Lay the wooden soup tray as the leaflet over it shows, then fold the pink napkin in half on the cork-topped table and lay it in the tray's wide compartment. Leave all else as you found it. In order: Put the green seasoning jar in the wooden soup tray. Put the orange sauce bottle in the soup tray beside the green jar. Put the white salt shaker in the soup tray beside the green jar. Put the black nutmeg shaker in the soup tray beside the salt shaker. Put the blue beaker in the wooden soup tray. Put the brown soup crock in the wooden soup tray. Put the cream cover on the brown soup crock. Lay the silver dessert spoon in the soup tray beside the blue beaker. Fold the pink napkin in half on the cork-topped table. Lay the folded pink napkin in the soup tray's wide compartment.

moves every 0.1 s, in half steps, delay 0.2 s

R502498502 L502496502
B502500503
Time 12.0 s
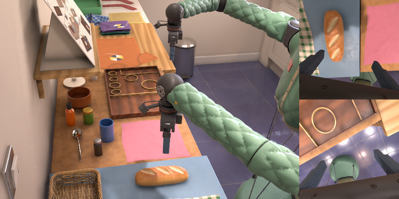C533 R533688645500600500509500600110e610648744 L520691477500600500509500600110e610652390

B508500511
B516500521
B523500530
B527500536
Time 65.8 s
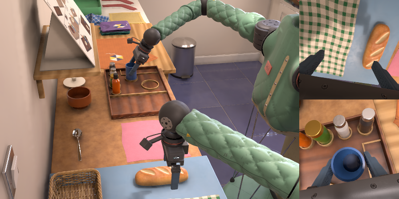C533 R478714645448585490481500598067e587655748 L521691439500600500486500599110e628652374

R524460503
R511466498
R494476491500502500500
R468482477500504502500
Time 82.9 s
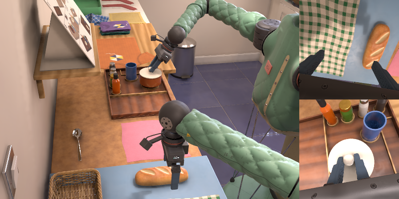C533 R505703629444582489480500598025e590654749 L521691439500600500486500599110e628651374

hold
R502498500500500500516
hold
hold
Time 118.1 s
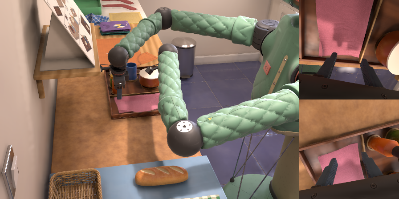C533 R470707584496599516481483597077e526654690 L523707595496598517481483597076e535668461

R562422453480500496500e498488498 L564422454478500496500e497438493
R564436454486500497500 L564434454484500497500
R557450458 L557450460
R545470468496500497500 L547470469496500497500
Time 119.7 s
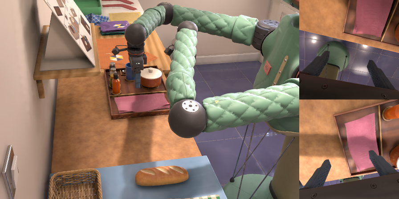C533 R489686571500600499481501598089e526648690 L542686581500600500481500598088e535650458

hold
hold
hold
hold
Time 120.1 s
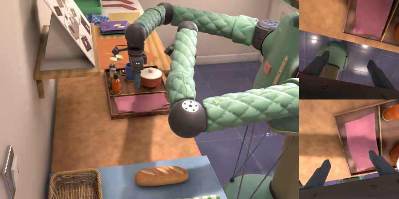C533 R489686571500600500481501598089e526648690 L542687581500600500481500598088e535650458

done
